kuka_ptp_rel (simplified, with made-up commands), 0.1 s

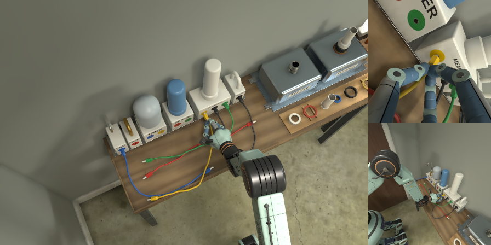R joints 14 40 117 -16 -54 66, 608 -108 61, 91 -1 -41, 20 -87 46, 0, tips 0 -8 147, 2 2 143, -8 6 147. Torso joints 235. Base. Camera 173 210 1414, 33 -16 -93, -44 -90 -1

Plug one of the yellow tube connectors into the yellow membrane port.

PTP_REL {A1 -0.12, A2 0.29, A3 -1.02, A4 -0.09, A5 0.77, A6 0.46}
